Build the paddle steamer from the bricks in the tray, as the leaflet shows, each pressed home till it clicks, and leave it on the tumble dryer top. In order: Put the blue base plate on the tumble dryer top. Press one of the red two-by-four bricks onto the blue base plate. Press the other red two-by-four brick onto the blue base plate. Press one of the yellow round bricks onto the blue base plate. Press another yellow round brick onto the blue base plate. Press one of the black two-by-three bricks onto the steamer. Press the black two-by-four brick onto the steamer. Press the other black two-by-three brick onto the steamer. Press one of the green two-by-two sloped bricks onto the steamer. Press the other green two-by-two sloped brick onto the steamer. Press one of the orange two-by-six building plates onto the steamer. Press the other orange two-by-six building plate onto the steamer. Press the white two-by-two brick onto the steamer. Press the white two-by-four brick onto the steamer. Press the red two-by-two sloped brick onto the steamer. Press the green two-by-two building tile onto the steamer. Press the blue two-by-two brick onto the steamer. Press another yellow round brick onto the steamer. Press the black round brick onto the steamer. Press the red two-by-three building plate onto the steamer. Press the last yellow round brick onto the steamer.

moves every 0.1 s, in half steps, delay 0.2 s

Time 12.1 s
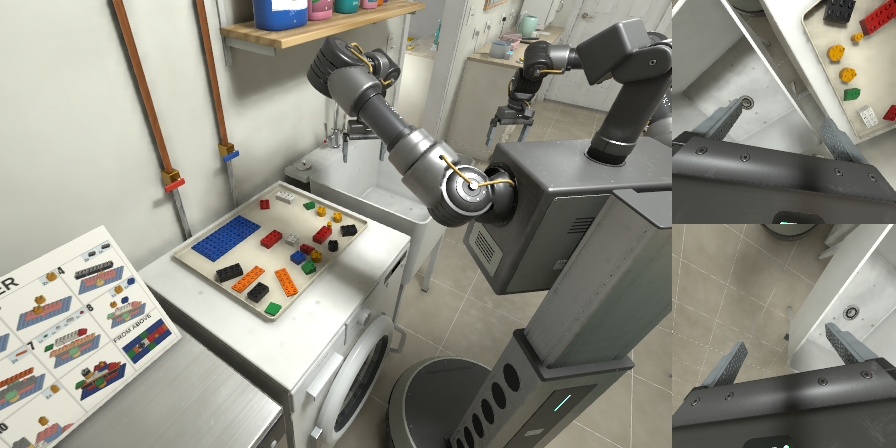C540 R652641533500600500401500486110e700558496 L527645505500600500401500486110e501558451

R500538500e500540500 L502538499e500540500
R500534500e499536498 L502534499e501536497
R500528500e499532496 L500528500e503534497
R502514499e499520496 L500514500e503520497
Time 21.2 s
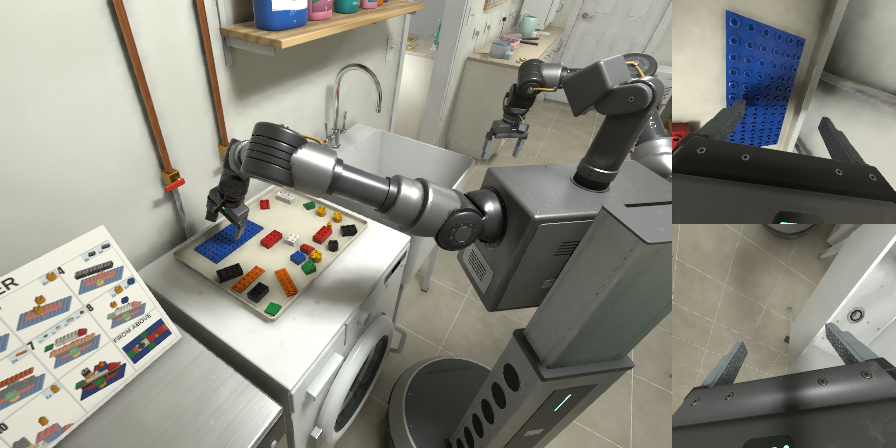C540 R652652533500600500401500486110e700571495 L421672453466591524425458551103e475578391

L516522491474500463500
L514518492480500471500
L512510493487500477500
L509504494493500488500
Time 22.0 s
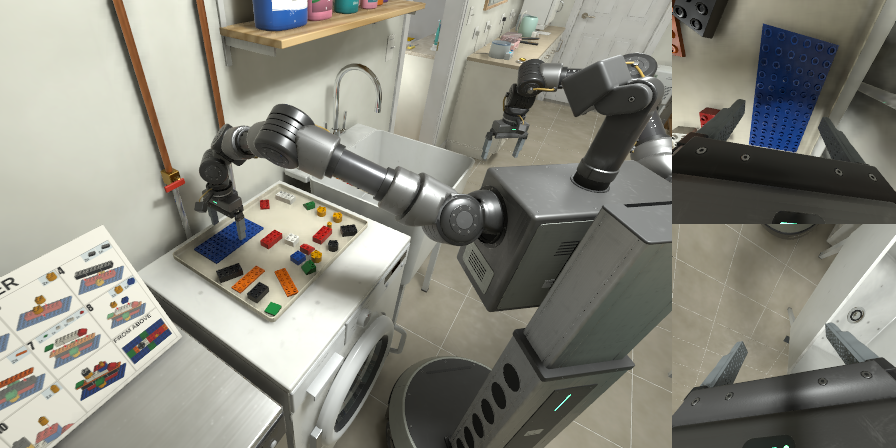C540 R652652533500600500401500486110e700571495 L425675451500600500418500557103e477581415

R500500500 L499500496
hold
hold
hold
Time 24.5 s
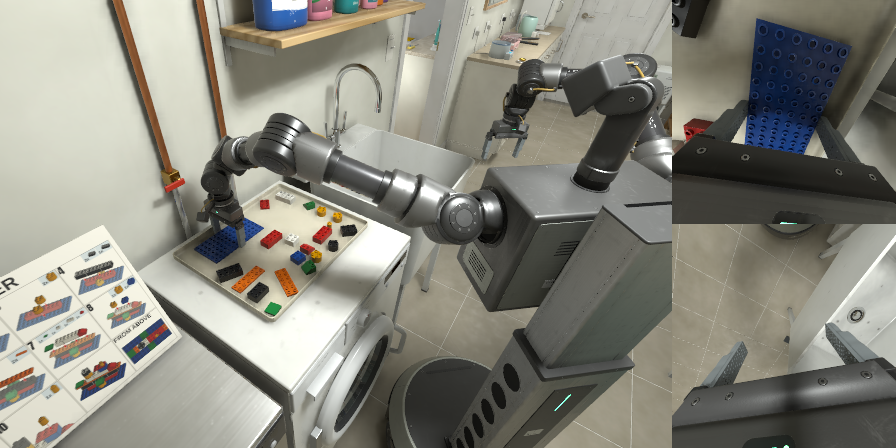C540 R652652533500600500401500486110e700571495 L425681450500600500417500557094e475585415

L533480390
L534496381e507472383
L533504377499506498500e517470392
R503500501 L531502378498514501500
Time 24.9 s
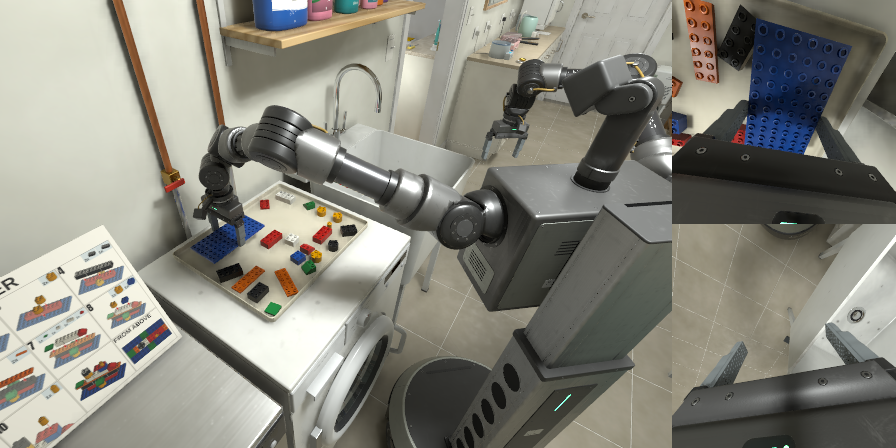C540 R652652533500600500401500486110e700571495 L429671436499600501418499557094e476576398

R503500501 L528500372498532501500
L524500372497552499500
L519502370499562498500
R498500501 L514502374500566500500
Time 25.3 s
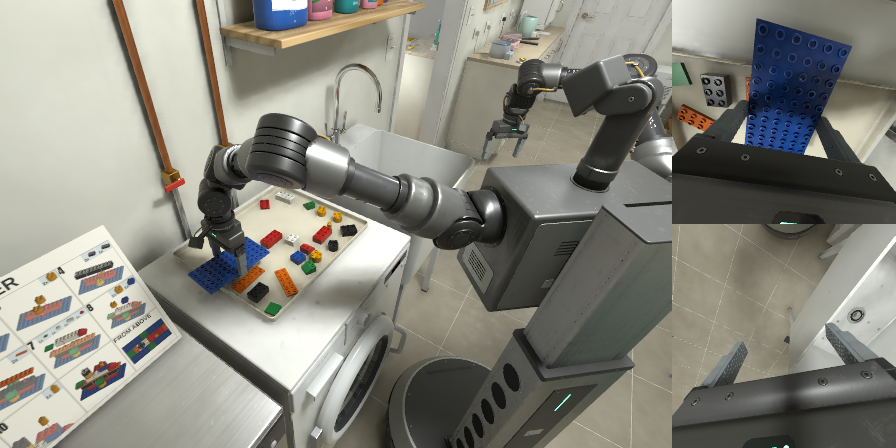C540 R652652533500600500401500486110e700571495 L435672410499600501425499566094e480570376

L512500374500568500500
L508498376498568501500
L506500375498568501500
L501500374498568501500
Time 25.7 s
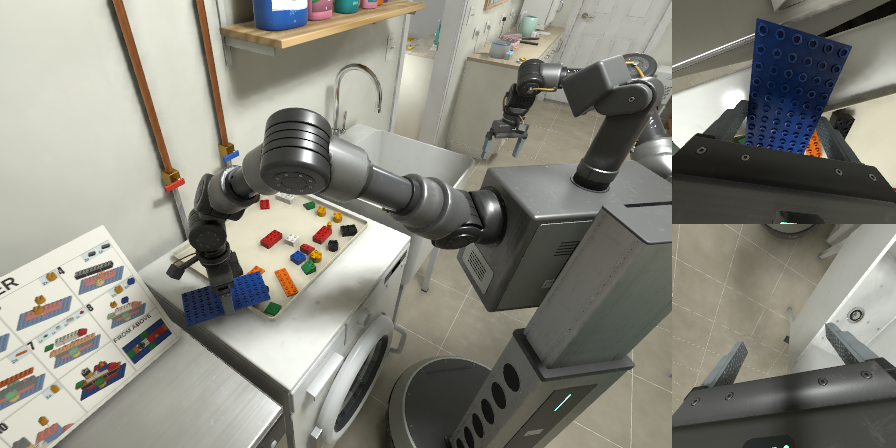C540 R652652533500600500401500486110e700571495 L438673387500600501458499591094e488563365

L497500374500566500500
L492502374500566500500
L491502381500564500500
L490506390498558501500
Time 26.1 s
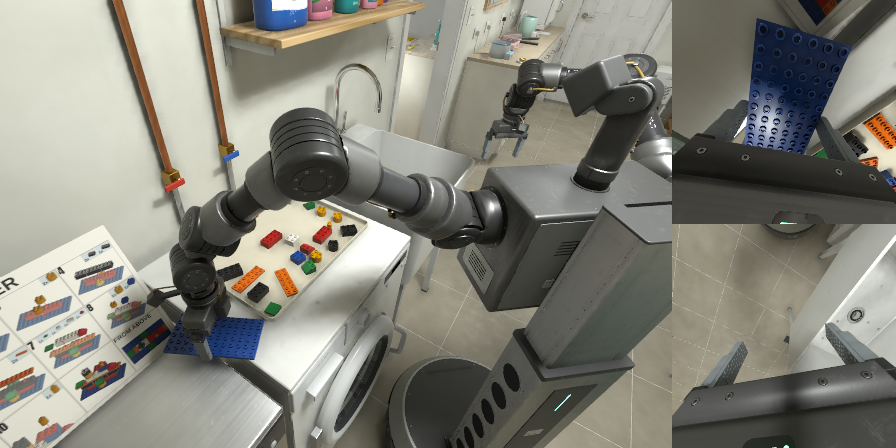C540 R652652533500600500401500486110e700571495 L439673360500600500507500600094e491562359

L491522419498544501500
L493540451498526501500
L497546477500512500500
L499540492
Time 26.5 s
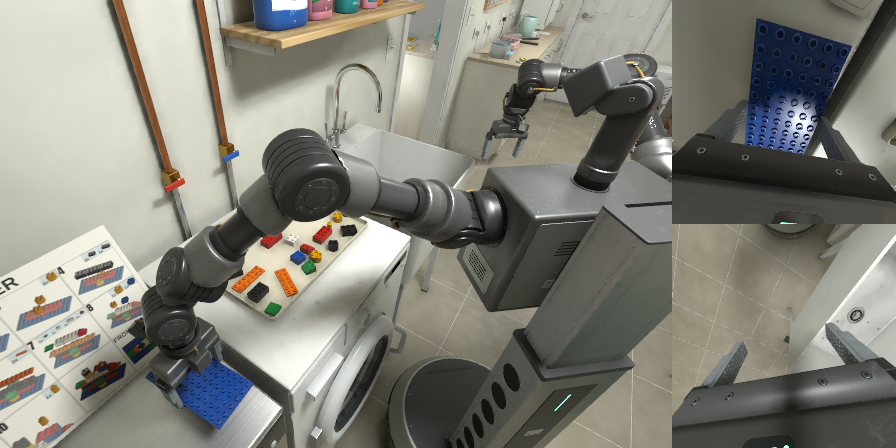C540 R652652533500600500401500486110e700571495 L437674336501600500548500587094e490567354

L500522500
L501508502
hold
hold
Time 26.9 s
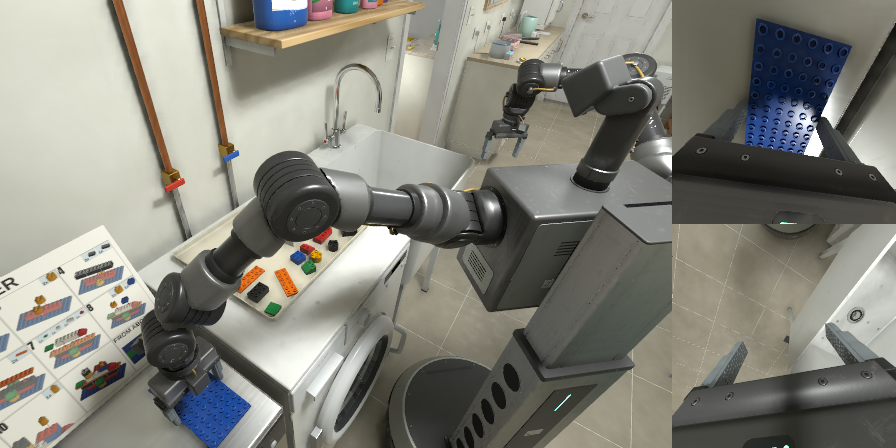C540 R652652533500600500401500486110e700571495 L436683331501600500556499583094e487573352

L500500500
hold
hold
L500504500
L502508499
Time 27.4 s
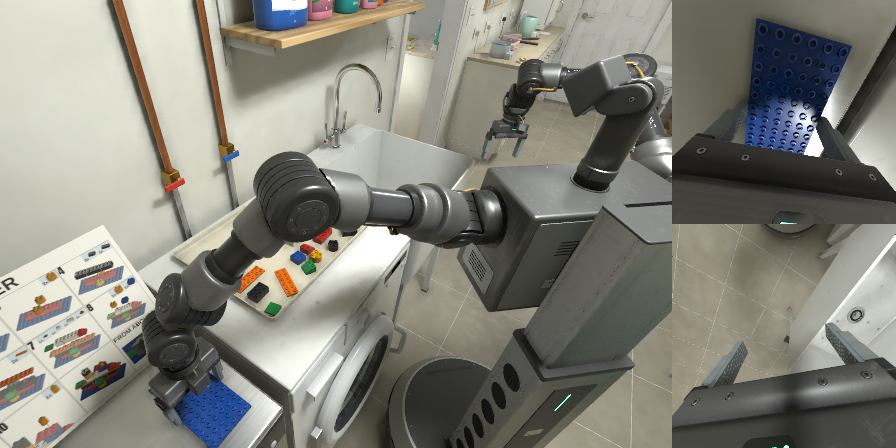C540 R652652533500600500401500486110e700571495 L436683331501600500556499583094e487574352

L500510500
L500500500
hold
hold
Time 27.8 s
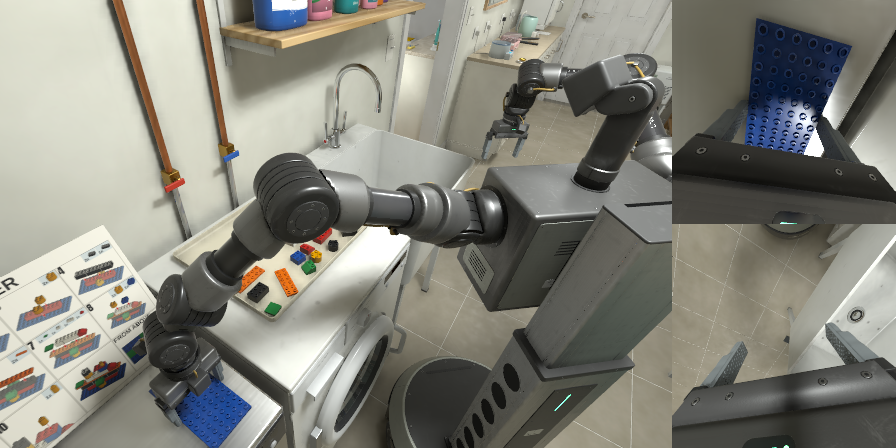C540 R652652533500600500401500486110e700571495 L436684331500600500556500583094e487574352

hold
hold
hold
L502500499500500500515
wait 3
L500496500
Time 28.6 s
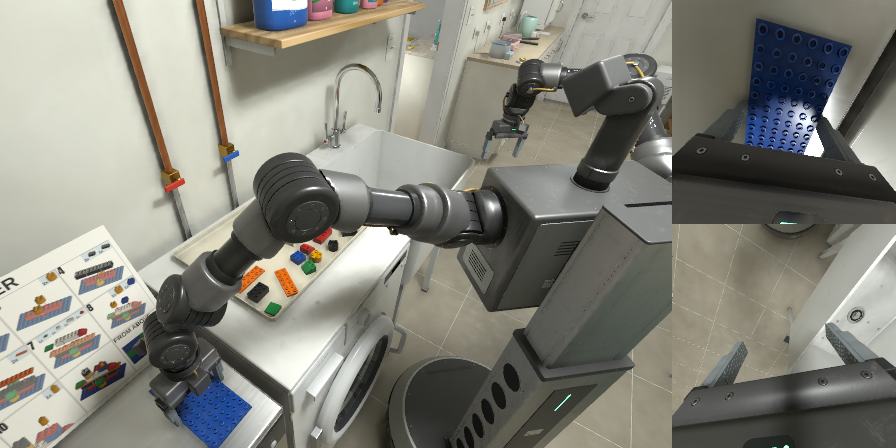C540 R652652533500600500401500486110e700571495 L436684331500600500556500583094e487574352

L500468500
L497436499501500502500
L473414496510504515500
L442406489522508532460
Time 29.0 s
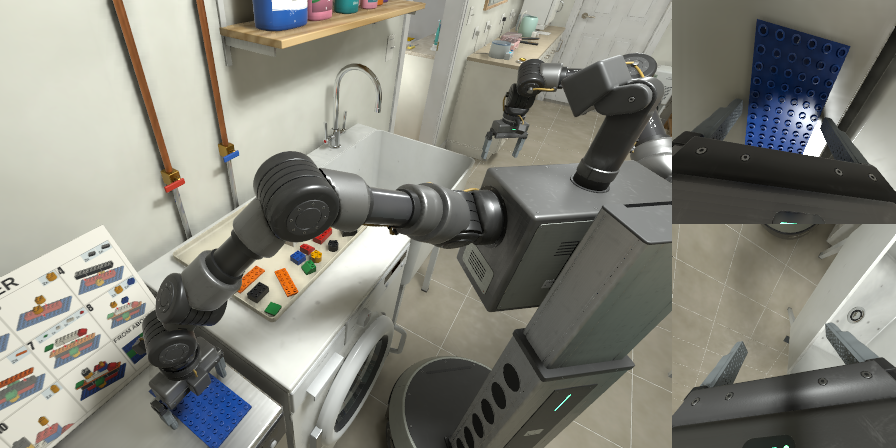C540 R652652533500600500401500486110e700571495 L436683331501600500556500583109e487572352

L408416481532510552460
L388428474539512564460
L380436470541512570460
L386438473538512569460
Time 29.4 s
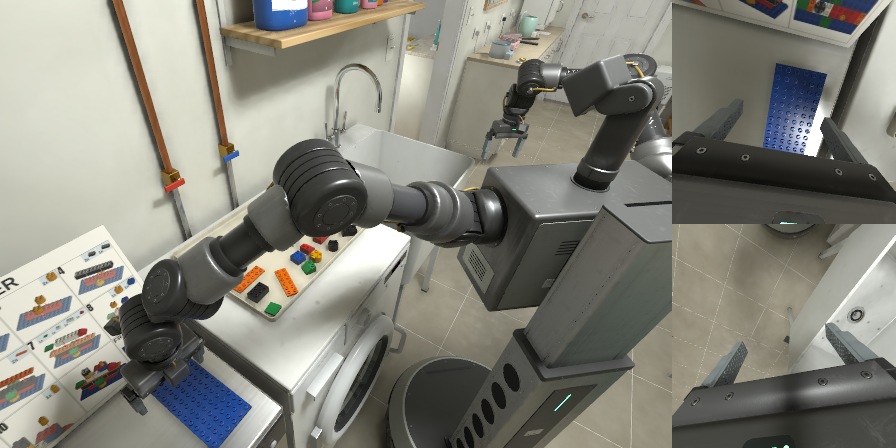C540 R652652533500600500401500486110e700571495 L425664330480597514559501580101e497567343

L402444477533508560468
L419452481526506550500
L438462486520504539500
L455474490514502529500
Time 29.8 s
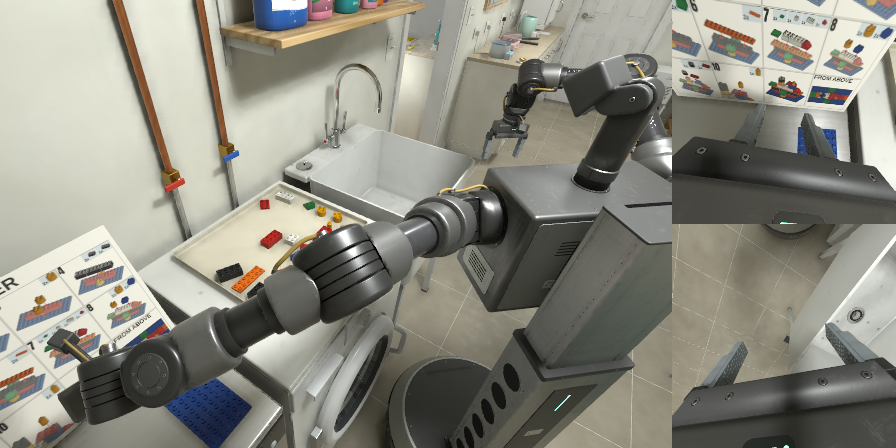C540 R652652533500600500401500486110e700571495 L402650324442571541564508576043e503586324

L474486495507500519500
hold
hold
hold
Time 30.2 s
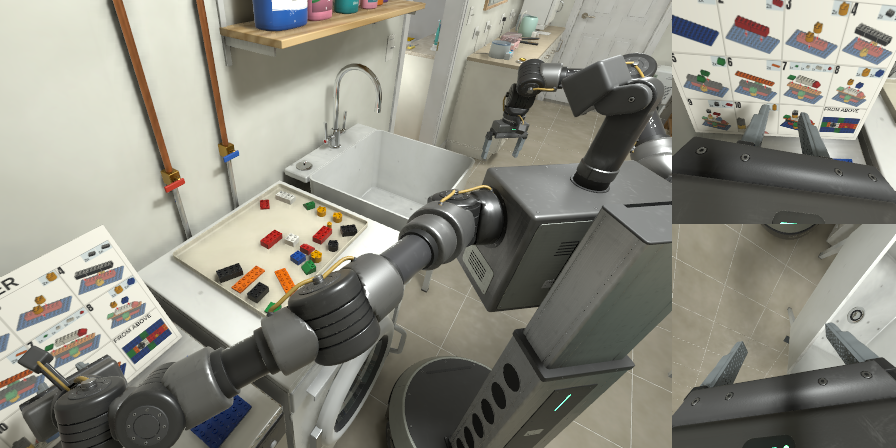C540 R652652533500600500401500486110e700571495 L392645322430553549563513576040e501600321

L516508528497494477491
L532518558492486454500
L550524586485478437500
L559528599482472428500
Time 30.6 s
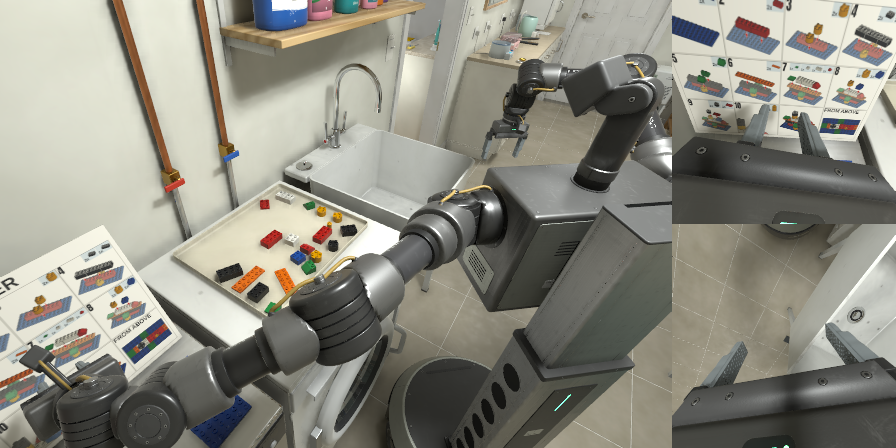C540 R652652533500600500401500486110e700571495 L393645324432555548563511577040e502597322

L564532606478466423500
L563532604474462424500
L566530605469458428500
L567528607468456437500
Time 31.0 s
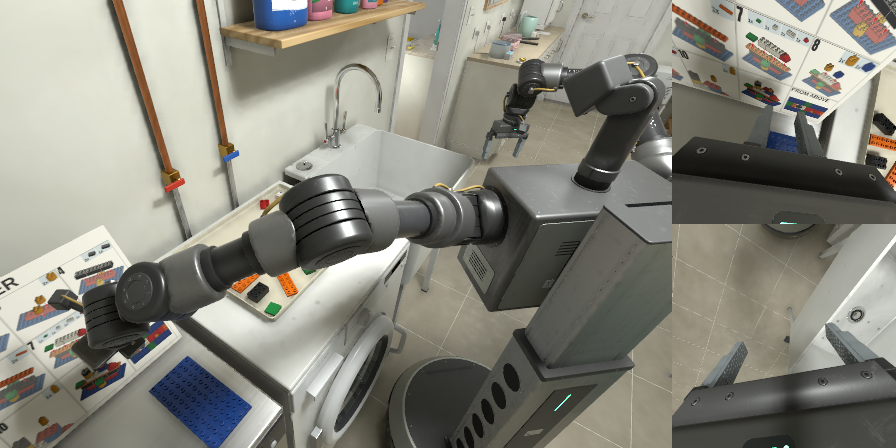C540 R652652533500600500401500486110e700571495 L404651343460588527547494588031e496571341

L565524614478456457500
L562522622491454478500
L557520621499454492500
L557520621501452497500
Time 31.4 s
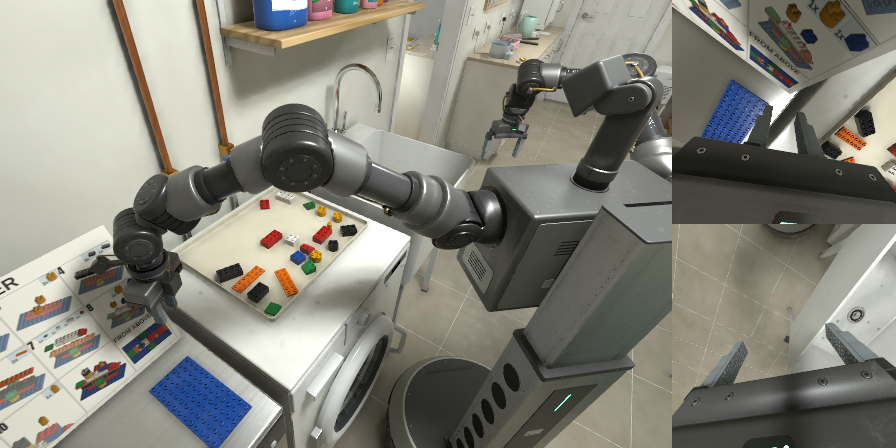C540 R652652533500600500401500486110e700571495 L417656362494600502518499598031e486563370

L556520622502454499500
L554520625502454499500
L554522625500454500500
L555522627500452500500
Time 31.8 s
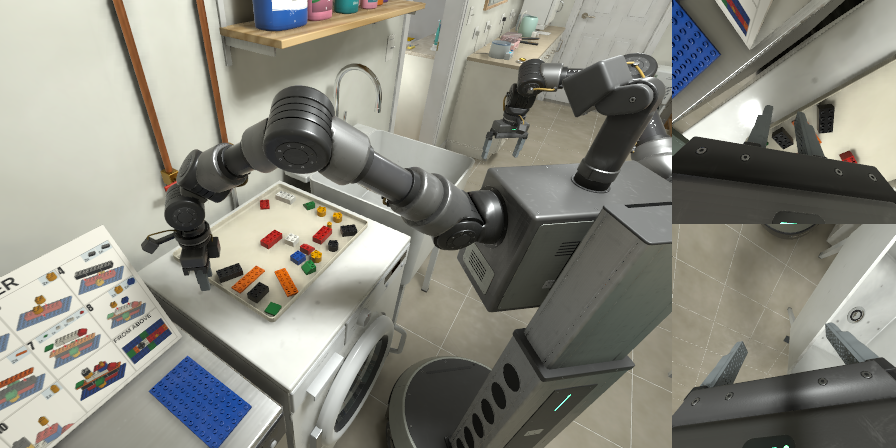C540 R652652533500600500401500486110e700571495 L431662391500600500480500598031e487559375

L554522625502452499500
L555522620502452499500
L554522618502454499500
L552520613500458500500
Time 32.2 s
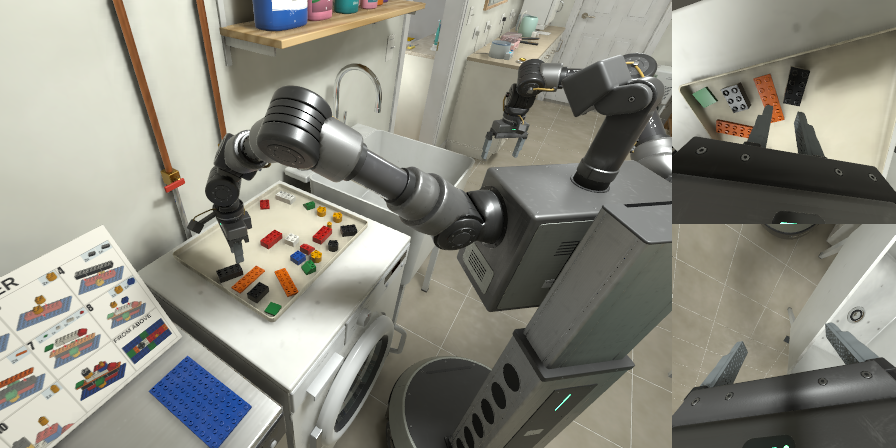C540 R652652533500600500401500486110e700571495 L441666414500600499452501588031e484562382

L544518599500464500500
L537516580502470499500
L526520554502478499500
L515522531502486499500
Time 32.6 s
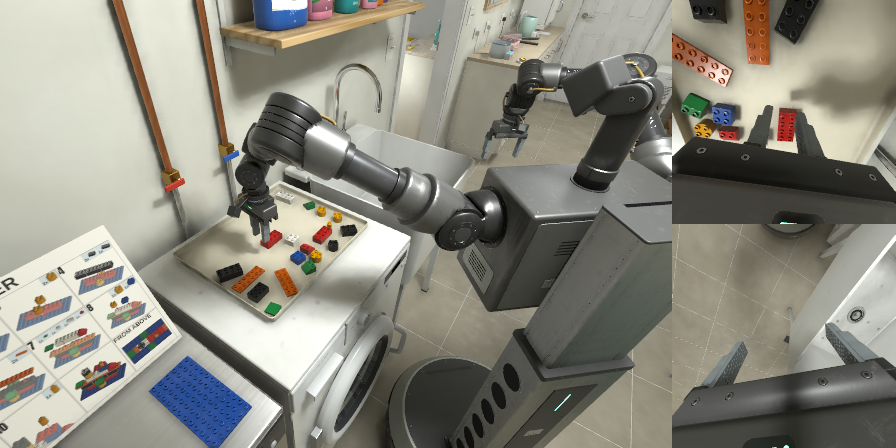C540 R652652533500600500401500486110e700571495 L453671440500600499425500566031e480568393

L505516513
L502508506
hold
hold
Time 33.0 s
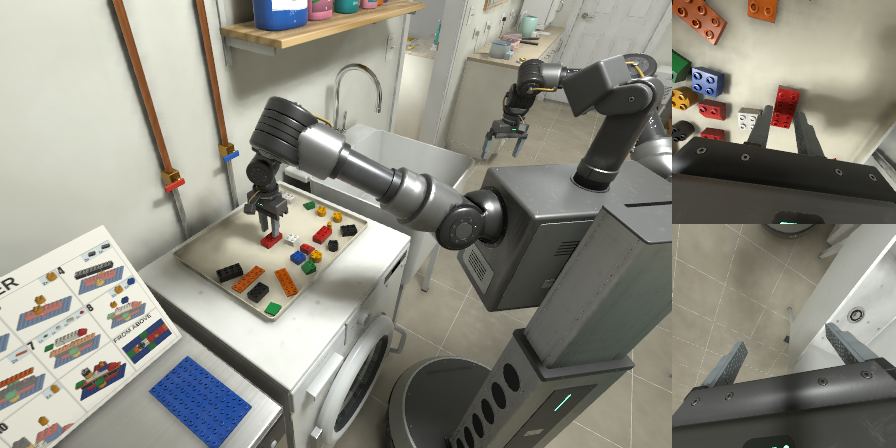C540 R652652533500600500401500486110e700571495 L457675448500600499418500557031e478572399

hold
hold
L500510500
L501518502
L501518502
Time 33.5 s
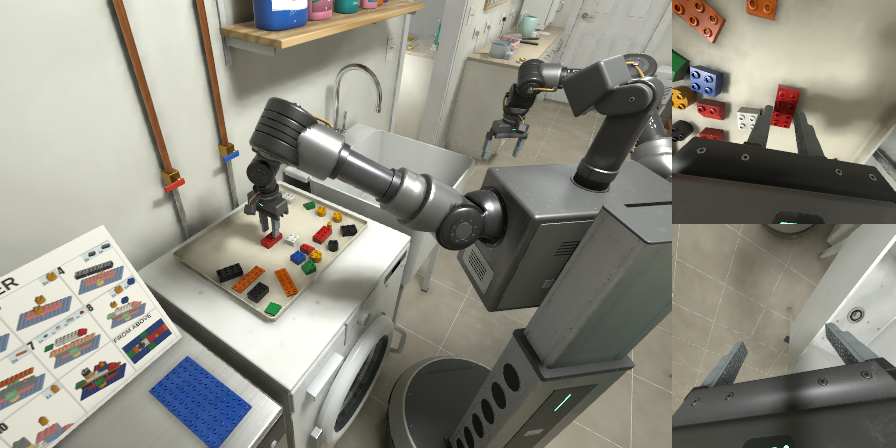C540 R652652533500600500401500486110e700571495 L457675449500600500418500557031e478572399

L501512502
L502506499
hold
hold
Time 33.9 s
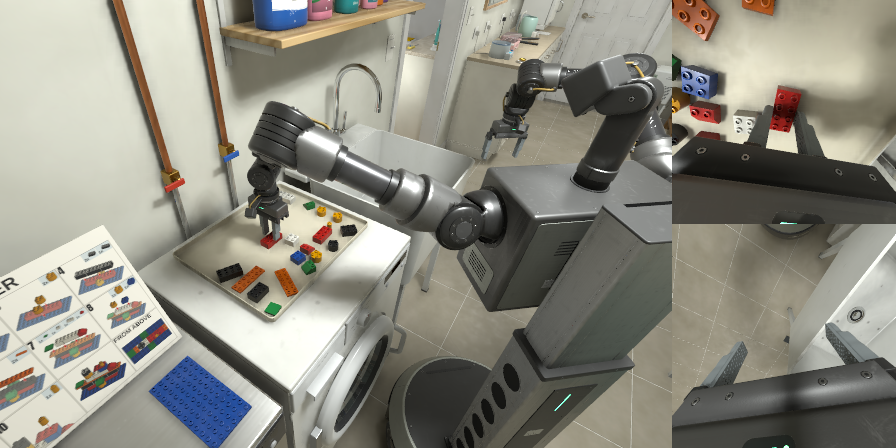C540 R652652533500600500401500486110e700571495 L457678449500600500418500557031e477574400

L500500500500500500469
hold
hold
hold
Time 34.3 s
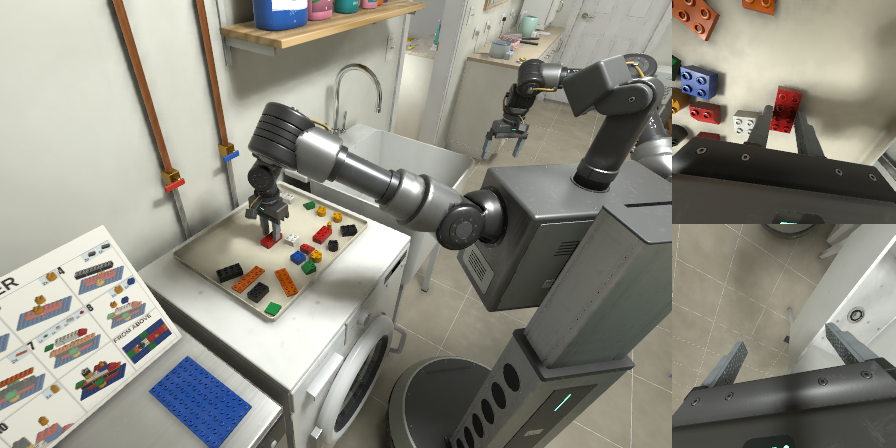C540 R652652533500600500401500486110e700571495 L457679449500600500418500557031e477574400

hold
hold
L500466500
L499434492500502500500
L490436454500518500500e523452456
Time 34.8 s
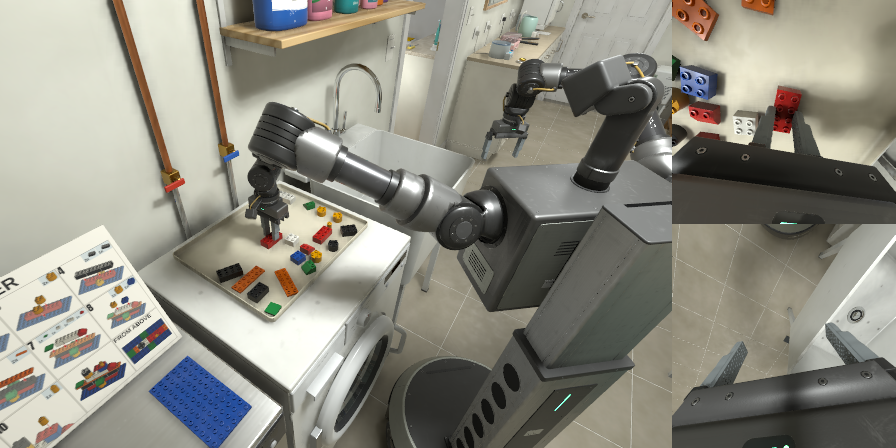C540 R652652533500600500401500486110e700571495 L457678449500600500418500557024e477574400

L481462409500536500500e522460431
L474486381500546500500e521470418
L470498372500550500500
L469502370498550501500
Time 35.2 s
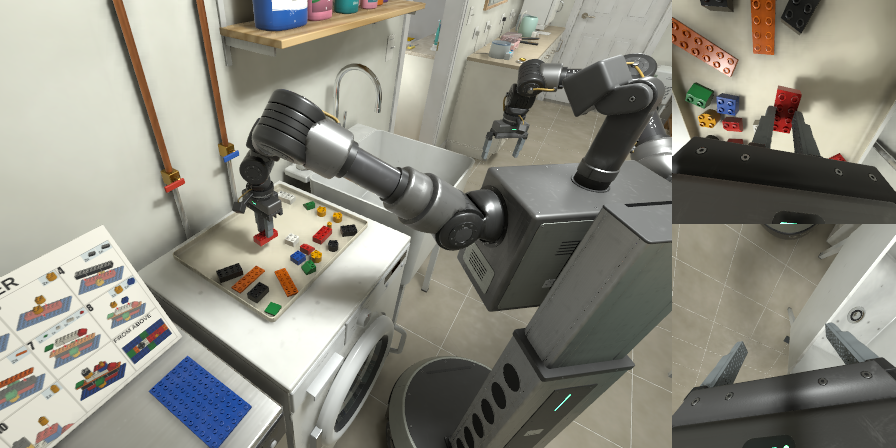C540 R652652533500600500401500486110e700571495 L455668440500600500426500567024e481566391

L470500372498550501500
L471500369498550501500
L472500371498550501500
L470502372498550501500
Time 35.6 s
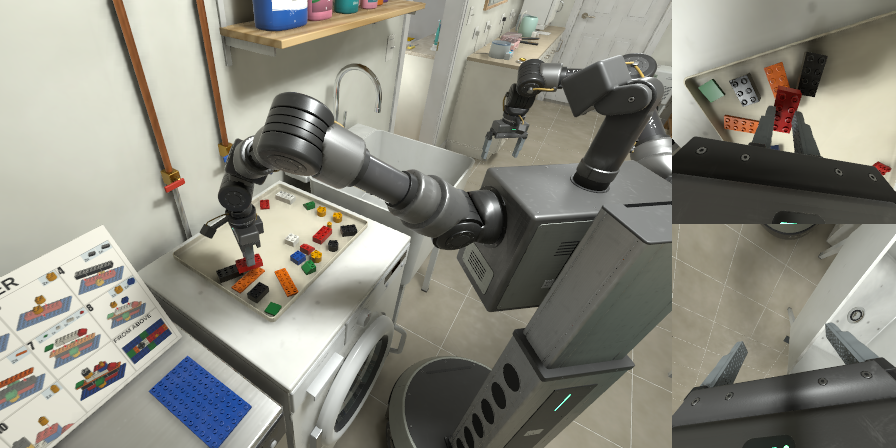C540 R652652533500600500401500486110e700571495 L448668413500600500455500589024e486561375

L471502374500550500500
L469502370500552500500
L472500371500552500500
L470500372498550501500
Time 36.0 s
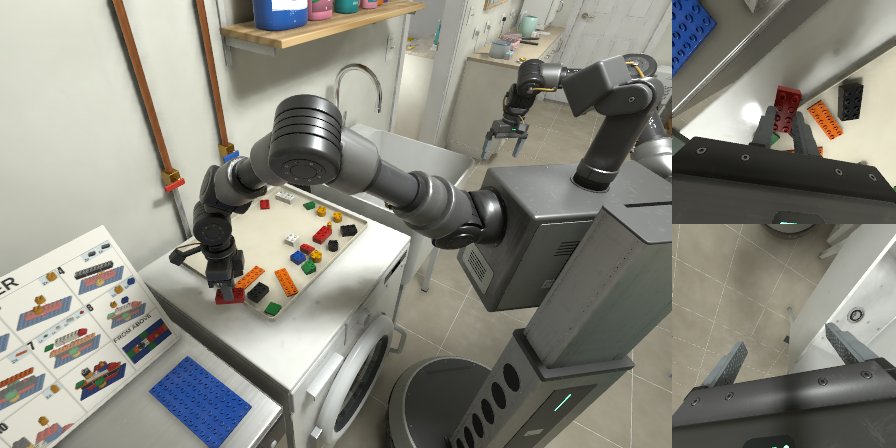C540 R652652533500600500401500486110e700571495 L441668382501600500494500600024e490559365

L470500372499550503500
L472502376500550500500
L475504385500546500500
L478510403498538501500
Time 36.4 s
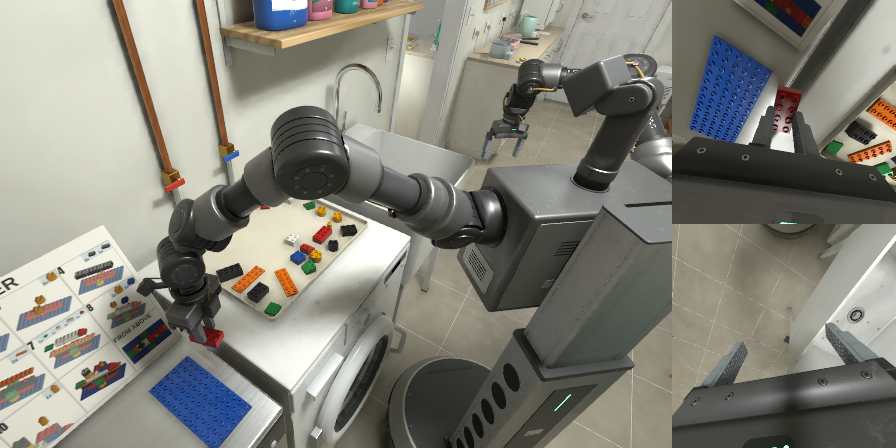C540 R652652533500600500401500486110e700571495 L435668358500600500527500596024e491561360

L482516423499530503500
L489526457498518501500
L496532484
L499524498500502500500
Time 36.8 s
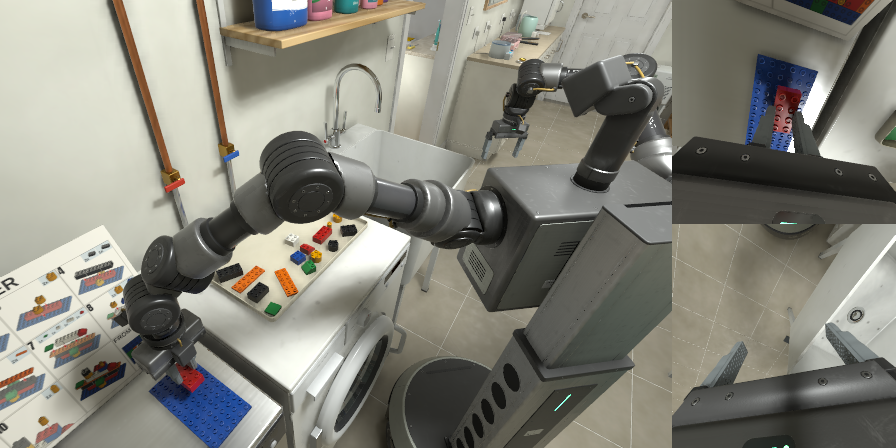C540 R652652533500600500401500486110e700571495 L430671336500600500554500584024e489568355

L500510500
hold
hold
hold
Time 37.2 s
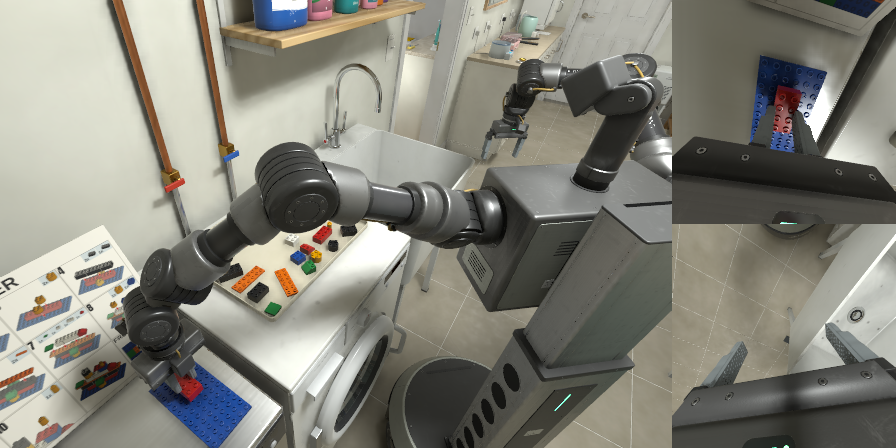C540 R652652533500600500401500486110e700571495 L430675335500600500556500583024e487571354

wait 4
L503502501
L504506500
L502508499
L500506500
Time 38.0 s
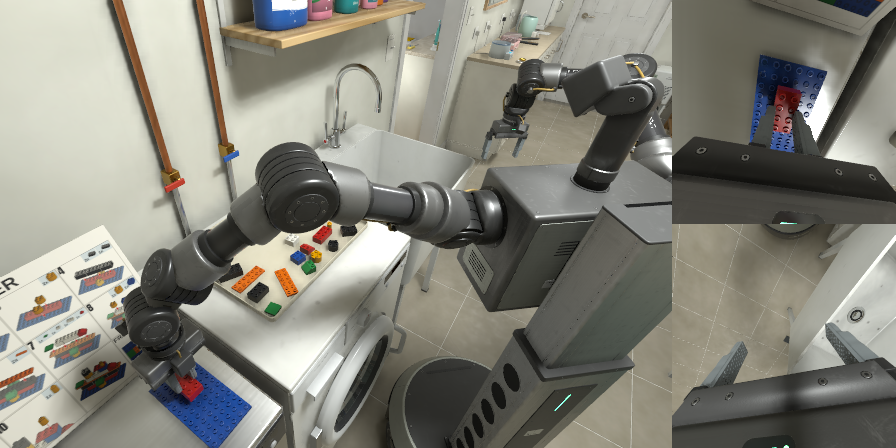C540 R652652533500600500401500486110e700571495 L430675336500600500556500583024e487571354

L500508500
L502510499
L500514500
L500520500
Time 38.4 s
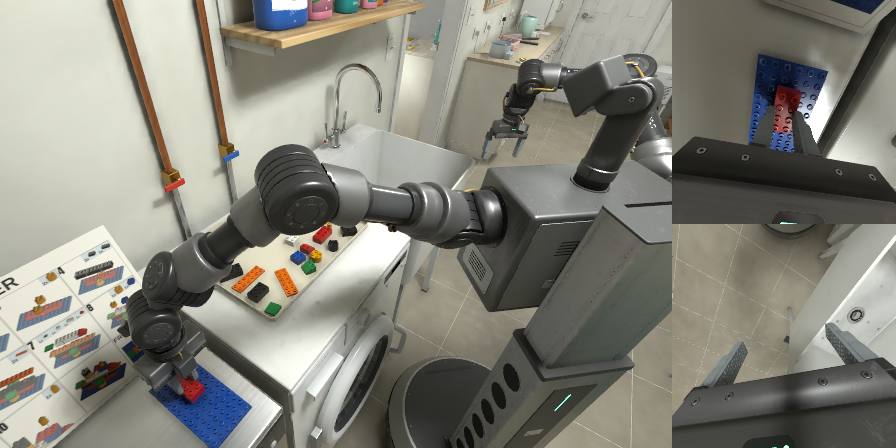C540 R652652533500600500401500486110e700571495 L430677336500600500556500583024e487572354

L500528500
L500534500
L500534500499500498500
hold
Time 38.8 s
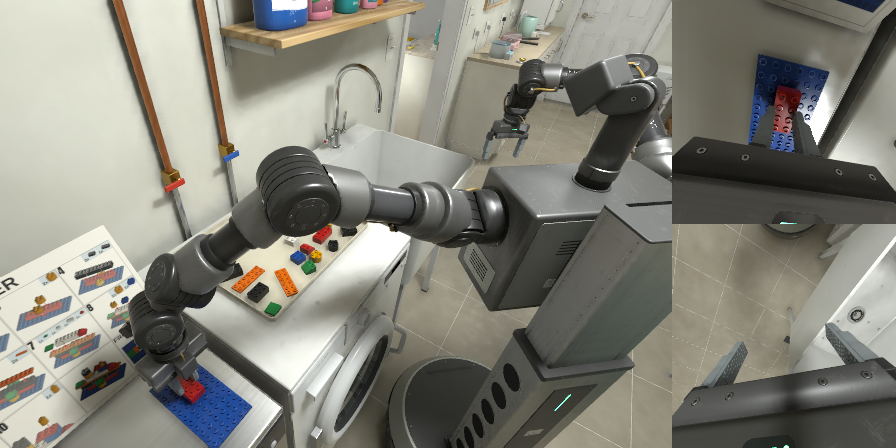C540 R653652533499600500401499486110e700571495 L430678335499600500556500583024e486573354

hold
hold
L501514502
L503502501501500497510
L503500501501500497508
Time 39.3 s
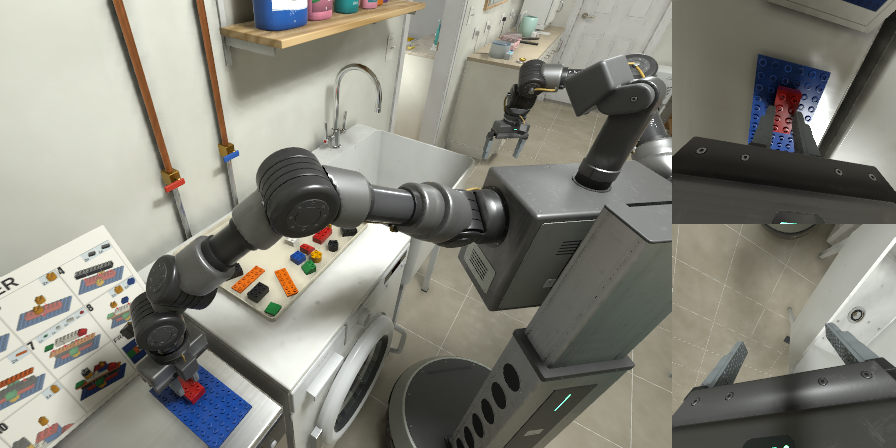C540 R653652533499600500401499486110e700571495 L430678335499600500556501583024e486574354

hold
hold
L501494502
L498464501
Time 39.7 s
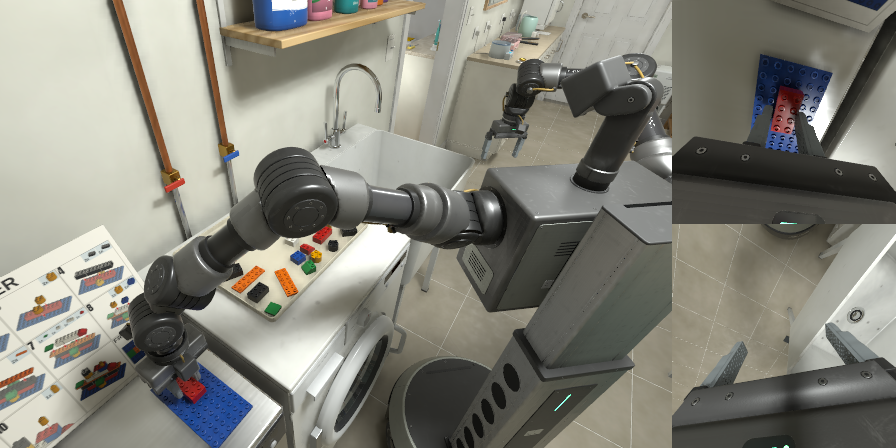C540 R652652533500600500401500486110e700571495 L430678335500600500556500583032e487573354

L506438509500496500500
L527448545498482501500
L551474589500466500500
L561494614500458500500
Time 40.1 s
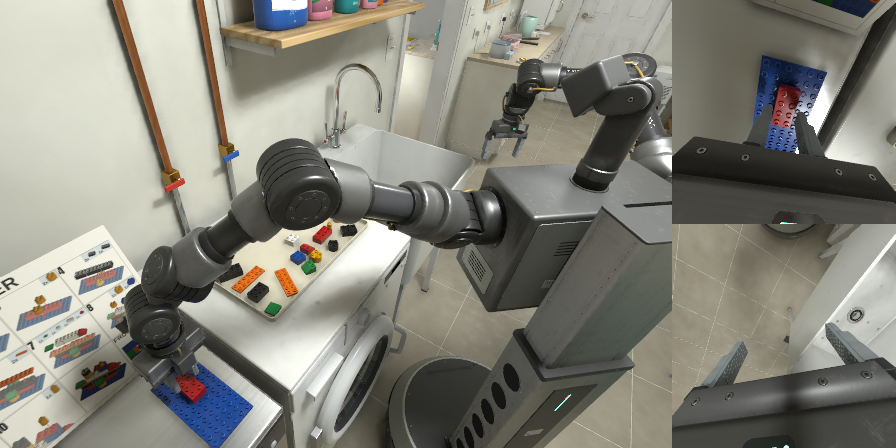C540 R651652533500600500401500486110e700571495 L430672336500600500555500584032e489568355

L560502618500456500500
L560506616501456497500
L562504617501454497500
L564502617500454500500
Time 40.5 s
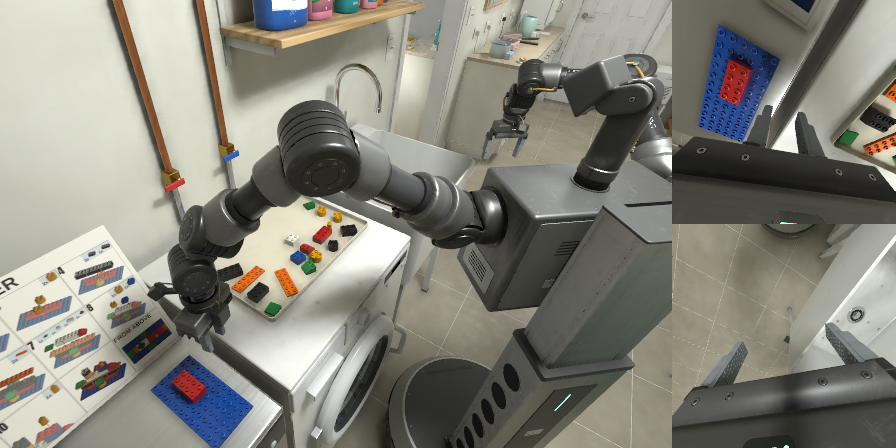C540 R652652533500600500401500486110e700571495 L442669357499600499530501595032e495557358

L565502618500456500500
L564504621502454499500
L560506618502454499500
L562506617502454499500e480502547
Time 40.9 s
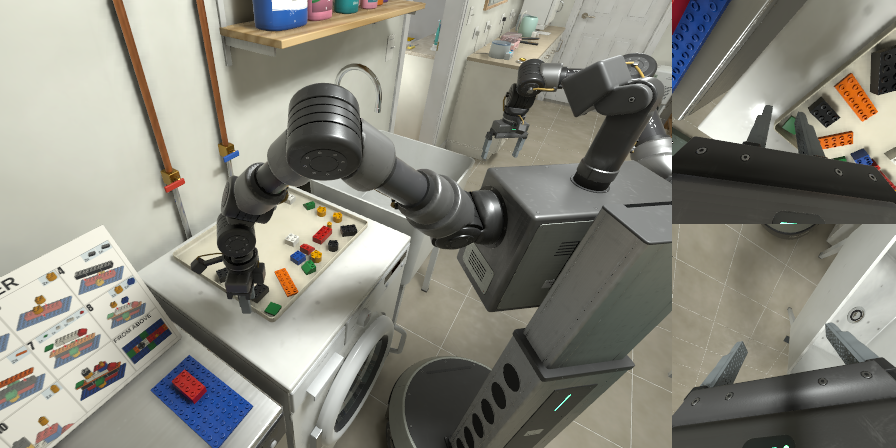C540 R652652533500600500401500486110e700571495 L456669382499600499497501600032e496554362

L562504617501456497500
L564504617501456497500
L562504617500454500500
L562504617500454500500
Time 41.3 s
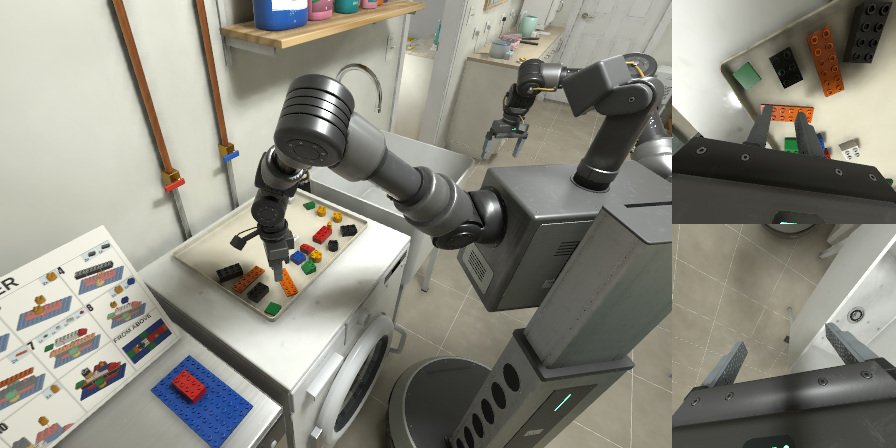C540 R652652533500600500401500486110e700571495 L469670407500600499465500594032e492554371

L562504617502454499500e480512590
L561502614502456499500e489508595
L557502609502458499500e496508598
L549502595502464499500
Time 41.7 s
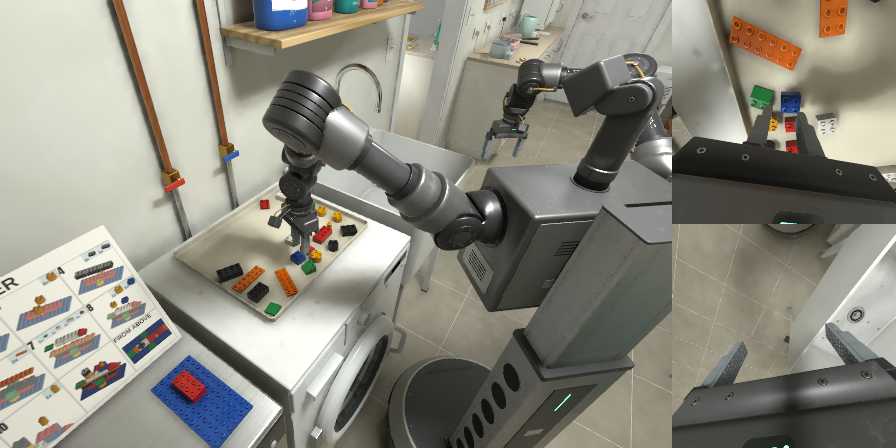C540 R652652533500600500401500486110e700571495 L482671431500600499436501577032e487557388

L541506576502472499500
L527512552502480499500
L515518531502488499500
L506514515
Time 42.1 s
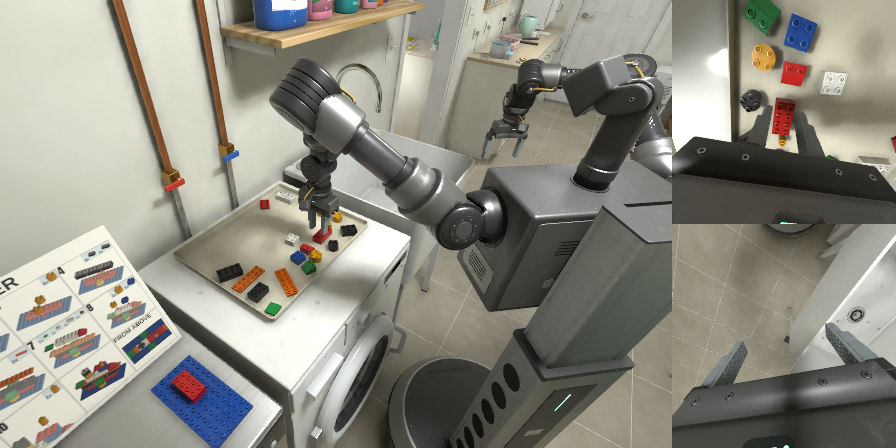C540 R652652533500600500401500486110e700571495 L493672451500600499419500558032e488558407

hold
L500500500
hold
hold
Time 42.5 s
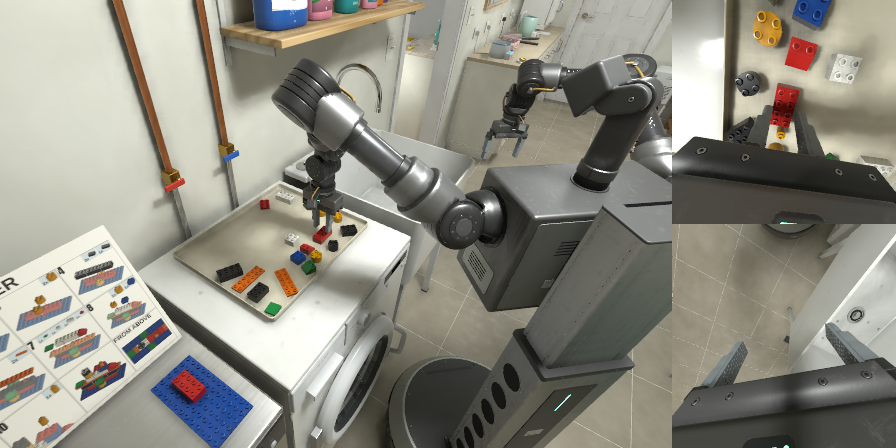C540 R652652533500600500401500486110e700571495 L495675455500600500416500554032e488560413

hold
L501510497500498500500
L503518497500496500500
L501520497
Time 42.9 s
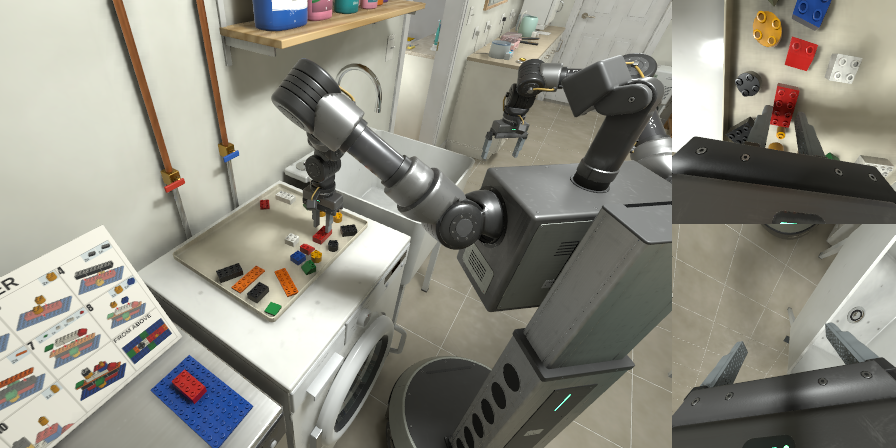C540 R652652533500600500401500486110e700571495 L495675455500600500416500554032e488560412

L500514500
L500506500
hold
L500500500500500500467
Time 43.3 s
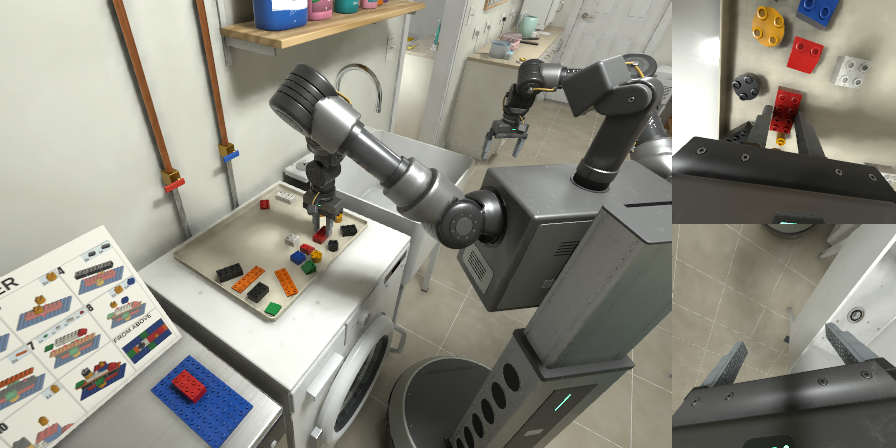C540 R652652533500600500401500486110e700571495 L495679455500600500415500552032e486562414

L500500500
hold
hold
hold
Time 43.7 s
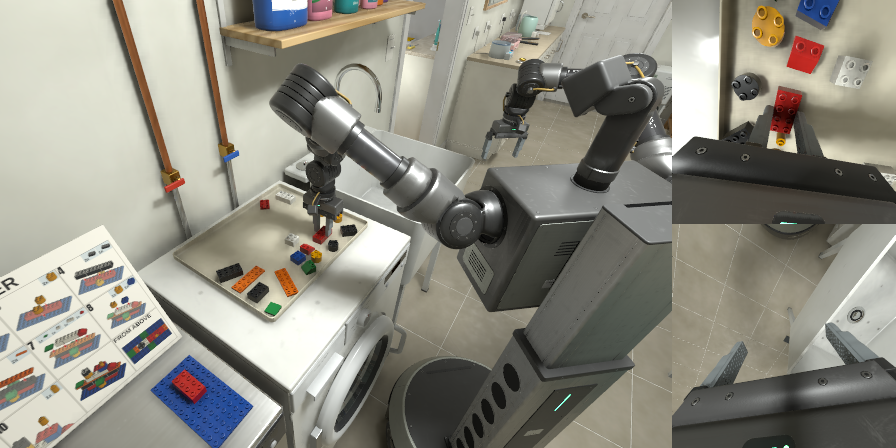C540 R652652533500600500401500486110e700571495 L495679455500600500415500552025e486562414

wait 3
L499464498
L496432491500498500500
L474436457500484500500e513460426
L449464415500468500500e500482399
